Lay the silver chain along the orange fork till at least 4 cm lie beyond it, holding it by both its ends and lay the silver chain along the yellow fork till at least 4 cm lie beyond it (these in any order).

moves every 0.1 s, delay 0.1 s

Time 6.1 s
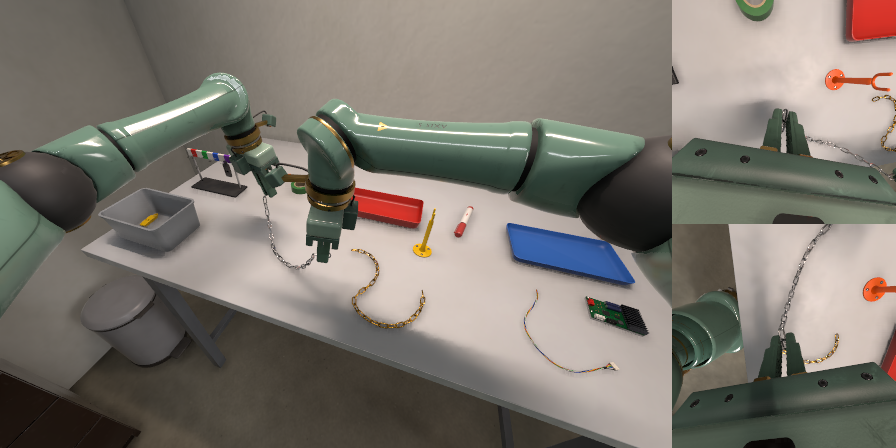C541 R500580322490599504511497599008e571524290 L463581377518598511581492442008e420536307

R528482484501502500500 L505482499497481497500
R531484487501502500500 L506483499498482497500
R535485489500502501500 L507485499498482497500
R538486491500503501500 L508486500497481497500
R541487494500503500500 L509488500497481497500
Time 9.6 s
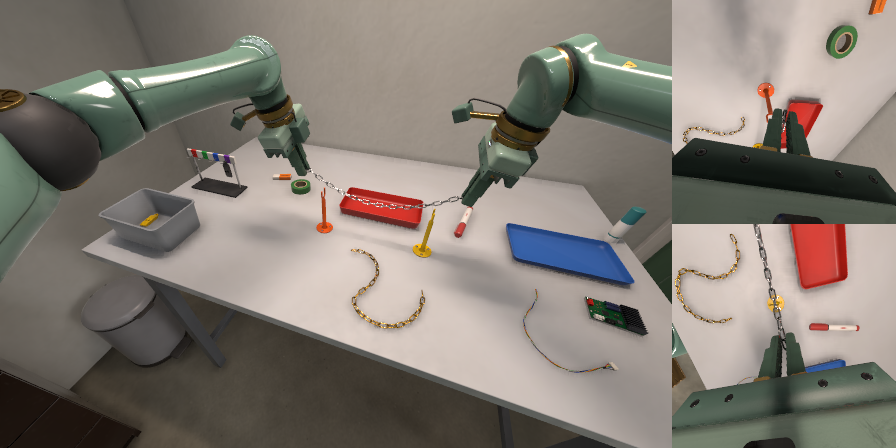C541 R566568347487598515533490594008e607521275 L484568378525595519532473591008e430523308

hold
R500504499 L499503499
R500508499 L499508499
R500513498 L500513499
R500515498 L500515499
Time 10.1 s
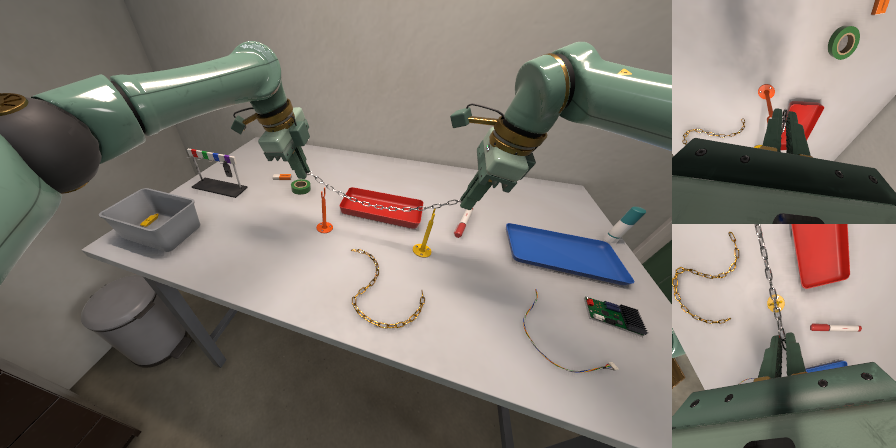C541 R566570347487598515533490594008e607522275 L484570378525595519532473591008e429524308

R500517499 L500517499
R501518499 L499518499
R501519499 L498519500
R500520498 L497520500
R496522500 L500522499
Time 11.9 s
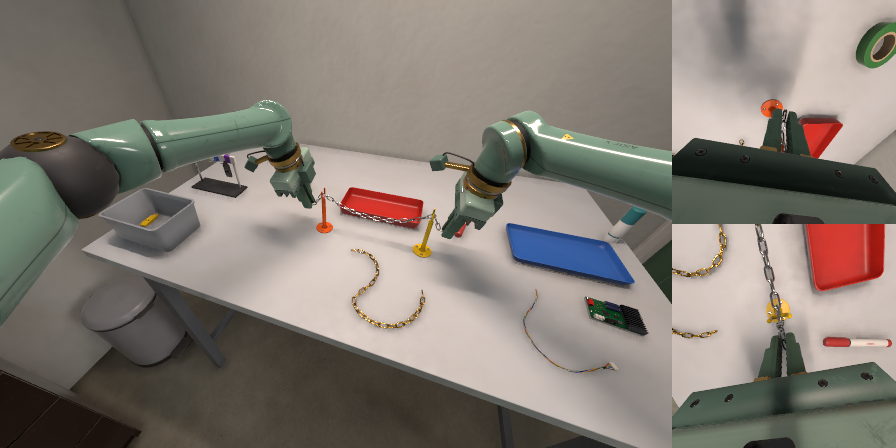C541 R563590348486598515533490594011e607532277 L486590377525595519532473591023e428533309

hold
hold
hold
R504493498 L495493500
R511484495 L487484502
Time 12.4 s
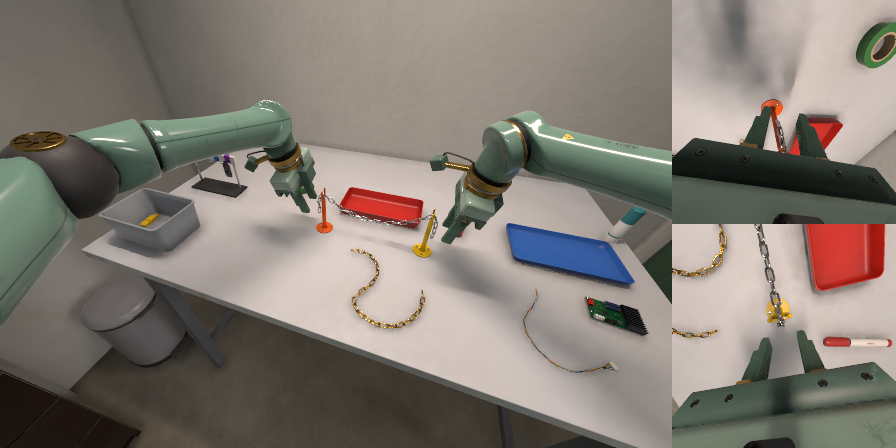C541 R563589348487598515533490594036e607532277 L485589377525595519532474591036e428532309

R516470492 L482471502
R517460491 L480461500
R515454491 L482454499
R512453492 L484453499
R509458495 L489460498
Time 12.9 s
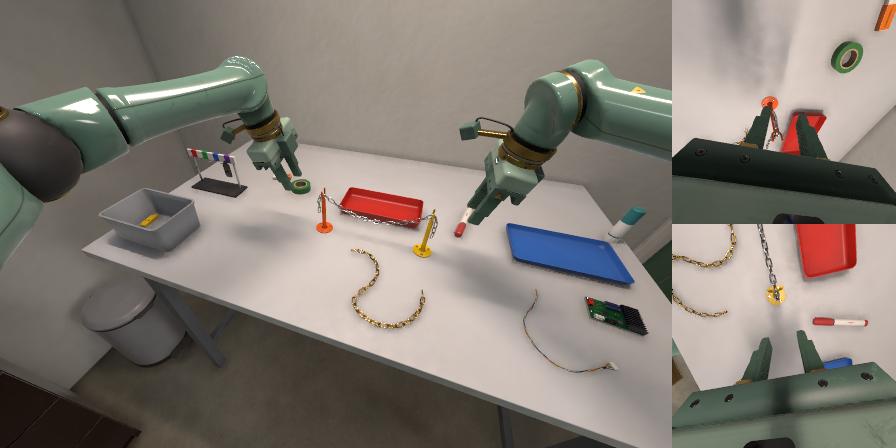C541 R571569344486598515533490594036e612522271 L476570377525595519532473591036e423524307

R506468496 L492469498
R503482497 L496482499
R502492499 L498492500
hold
hold
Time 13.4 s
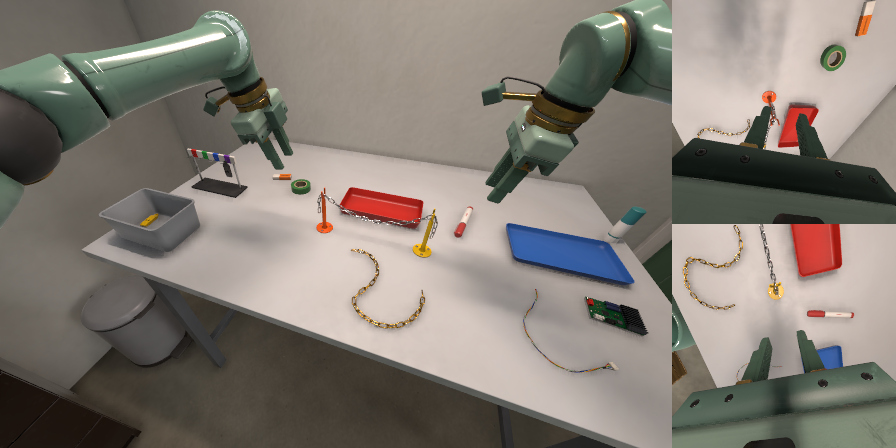C541 R573560343486598515533490594036e611517270 L473561377525595519532473591036e423520306

L500499499
hold
hold
hold
hold
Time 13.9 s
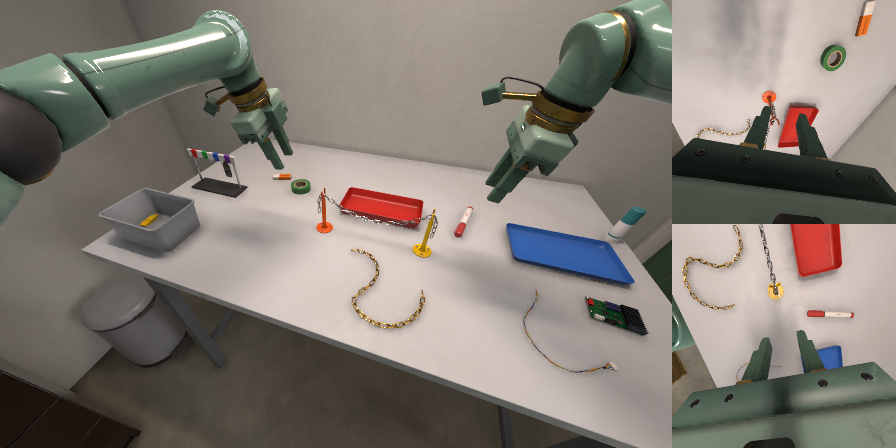C541 R573560343487598515533490594036e611517270 L473561377525595519532473591036e423520306

hold
hold
hold
hold
hold
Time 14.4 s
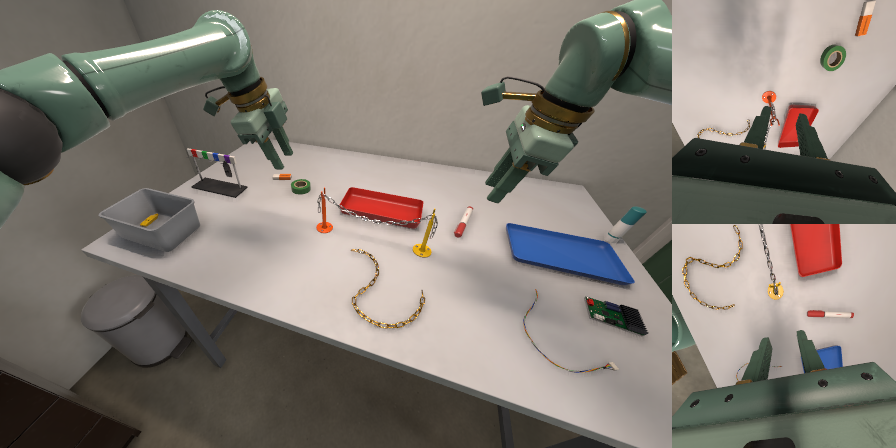C541 R573560343487598515533490594036e611517270 L474561377525595519532473591036e423520306

done
